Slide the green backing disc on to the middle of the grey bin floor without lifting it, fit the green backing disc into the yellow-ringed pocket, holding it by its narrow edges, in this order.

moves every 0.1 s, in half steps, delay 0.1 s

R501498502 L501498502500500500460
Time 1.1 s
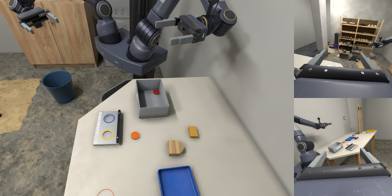C548 R393580426576507436436514425110e384523509 L519553370405507469469499595110e552515455

L504510501500498494460
L509530497500496483460
R501500502 L512546493499492475460
L516558492498490467460
L518564491500490464460
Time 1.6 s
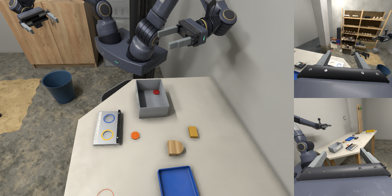C548 R393580426577507436436514425110e384523509 L521561368409522464464505593070e549513455

L522566490501490461460
L520566491499490462460
L520566491499490462460
L519566489499490462460
L519566489501490461470
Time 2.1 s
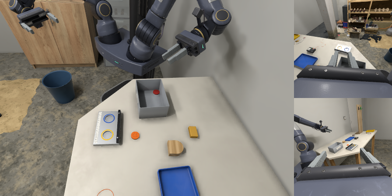C548 R393580426576507436436514425110e384523509 L526579365426551457460518590016e545511454

L520566491501488461500
L520564491499488462500
L520564491499490462500
L520566491499490462500
L520564491500490464500
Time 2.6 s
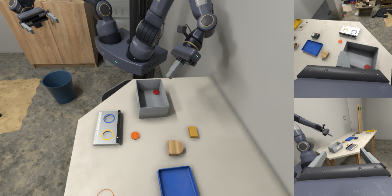C548 R393580426576507436436514425110e384523509 L531597362451572450461533586000e542510453

L520566491499488462500
L518560491500490464500
L516550492500492470500
L511530496499494481500
L504514501
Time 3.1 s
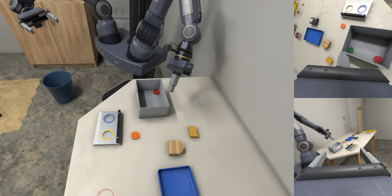C548 R393580426576507436436514425110e384523509 L535611359477582447465543583000e539509446

hold
hold
L503498501
hold
L500502500501500497500
L494516500511502490500
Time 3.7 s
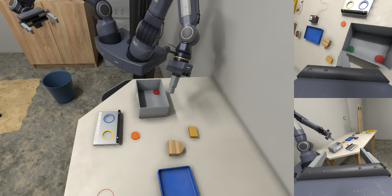C548 R393580426577507436436514425110e384523509 L535611359478582447465544583000e538509446

L488530502522504484500
L485540501527506480500
L484544502530506476500
L483544500531506474500
L485542499529506475500
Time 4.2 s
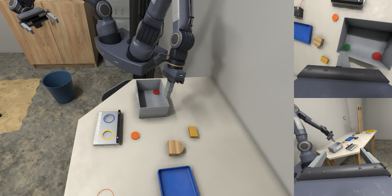C548 R393580426576507436436514425110e384523509 L531620359491594467475530592000e533509431

L487542498530506476500
L491544499530506476500
L497544497529506475500
L502544495528506477500
L510544492523506481500
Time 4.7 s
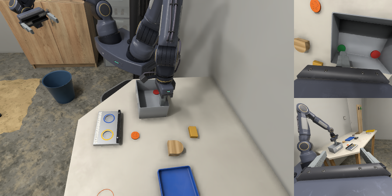C548 R393580426576507436436514425110e384523509 L529632358511599493485509598000e527515411

L514540491515504488500
L511532494506502494500
L506522500
L503510501500500500500
hold
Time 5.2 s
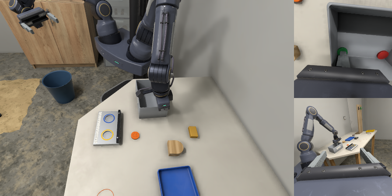C548 R393580426576507436436514425110e384523509 L531640356519598502488500599000e523520402

hold
L499506503
L493504511
L486504520
L480504526
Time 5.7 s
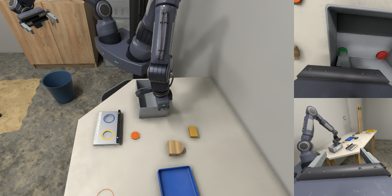C548 R393580426577507436436514425110e384523509 L530640358519598502487500599000e523519403

L477504532
L474504535
L476504534
L476504532
L476504532
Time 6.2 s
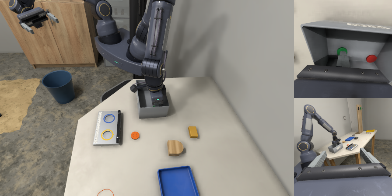C548 R393580426577507436436514425110e384523509 L523640365519598502487501599000e521517406

L476504532
L476504532
L479504529
L485504524501500502500
L490498514500500511500
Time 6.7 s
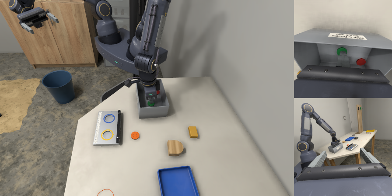C548 R392580426577507436436514425110e384523509 L518640372519598502488501599000e520515409

L496490508499500522500
L499486496497500527500
L497486492496500525500
L497490492497500516500
hold
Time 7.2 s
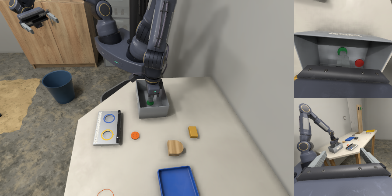C548 R393580426577507436436514425110e384523509 L517638371501600500488500599000e527514414

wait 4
L501498504
hold
hold
hold
L501500502500500500540
L501500502500500500540
L501498502500500500540
L501498502500500500540
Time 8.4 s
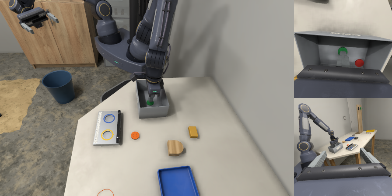C548 R393580426577507436436514425110e384523509 L517637371500600500488500599000e527514414

L501498502500500500540
L500500500500500500540
L500500500500500500540
L501498502500500500540
L501498502500500500533
hold
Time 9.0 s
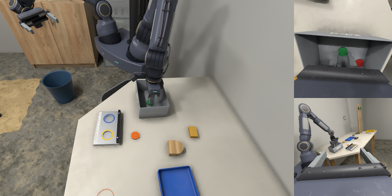C548 R393580426577507436436514425110e384523509 L517637371500600500488500599042e527514414

hold
hold
L501504502
L500510500
L500516500
L502518499
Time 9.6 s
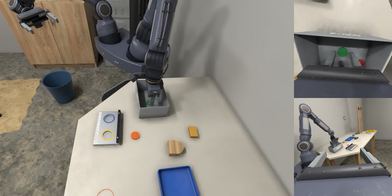C548 R393580426576507436436514425110e384523509 L517639371500600501488500599046e527515412

L501514502
hold
hold
hold
L503498501498500501493
hold
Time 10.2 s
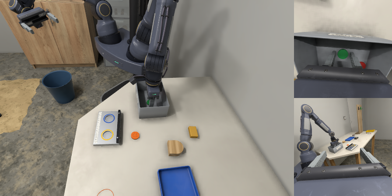C548 R393580426577507436436514425110e384523509 L517641371500600500488500599046e526515410

L501500502
hold
L501500502500500500493
L501498502
L501498502500500500493
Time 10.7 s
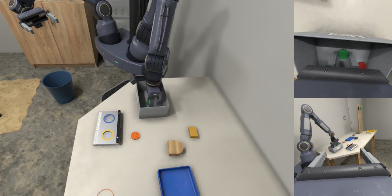C548 R393580426577507436436514425110e384523509 L517642371500600500488500599034e526515410

hold
hold
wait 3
L500478500
L499456498
L497428497491500503500
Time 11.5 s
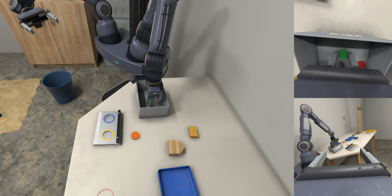C548 R393580426577507436436514425110e384523509 L517637371500600500488500599034e527514414

L494412496481500505500
L487404488471500508500
L477412477467500510500
L458436456463500509500
L441468438461500510500
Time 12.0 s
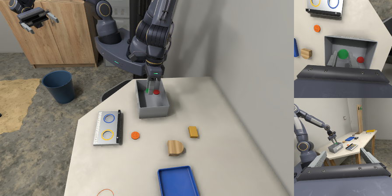C548 R393580426577507436436514425110e384523509 L511616365493596474487525596034e536509437

L434492428461500510500
L431502427464502511500
L429508428476502511500
L429508428492502507500
L432510425511502502500
